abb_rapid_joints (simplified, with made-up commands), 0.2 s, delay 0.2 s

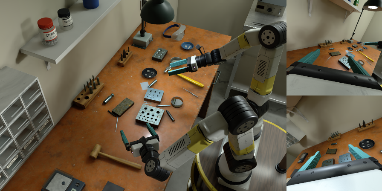R joints 21 -1 -9 142 106 45 54, 551 -221 225, 86 36 -37, 24 -91 -33, 110. L joints 31 7 -14 121 74 75 46, 534 275 272, 68 -68 -29, -71 -70 -2, 110. Camera 173 978 1338, 29 -62 -73, -91 -42 0
T_ROB_R: MoveAbsJ [20.7,-1.4,-8.6,141.7,106.2,44.8,53.6], v10, fine, tool0;
T_ROB_R: g_MoveTo 110.0;
T_ROB_L: MoveAbsJ [31.1,7.3,-14.3,121.4,74.4,75.3,45.6], v10, fine, tool0;
T_ROB_L: g_MoveTo 110.0;

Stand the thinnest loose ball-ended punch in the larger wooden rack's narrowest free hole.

T_ROB_R: MoveAbsJ [20.6,-1.5,-8.5,141.6,106.1,44.6,53.8], v10, fine, tool0;
T_ROB_L: MoveAbsJ [31.3,7.3,-14.1,121.5,74.6,75.2,34.6], v10, fine, tool0;
T_ROB_L: g_MoveTo 70.0;
